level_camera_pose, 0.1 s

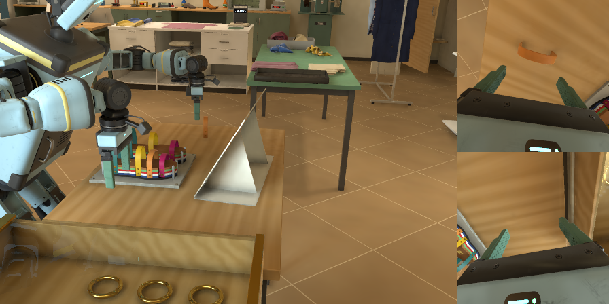R -270 471 1072, 1 100 0, -13 0 -99, 101. L -123 542 1882, 0 100 0, 7 0 -100, 104. Base. Camera 636, 1 35 93, 100 -2 0
R432618518501600500487500401101 L469635721500600500507500400104 B500500500

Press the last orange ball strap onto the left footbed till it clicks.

L474641721500600500508500400104
